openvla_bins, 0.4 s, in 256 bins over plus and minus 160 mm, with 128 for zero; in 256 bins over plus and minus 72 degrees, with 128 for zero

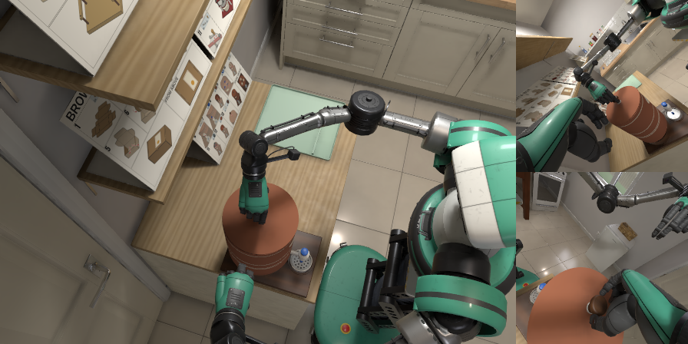R 7 108 1237, 1 43 90, 2 90 -43, 24, tips 15 20 125, 15 73 126, 6 44 74, -10 41 66, -21 39 59. L -42 263 1024, -11 15 98, -24 95 -17, 24, tips 15 -27 124, 23 -67 125, 6 -66 125, -10 -40 66, -22 -40 59. Base. Camera 1556, 0 -43 -90

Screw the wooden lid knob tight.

128 128 128 128 124 120 14 129 134 126 129 120 126 128 128 127 128 128 126 128 128 128 128 128 128 128 128 128 63 128 128 128 128 128 128 128 128 128 128 128 128 128 128 128 128 128 128
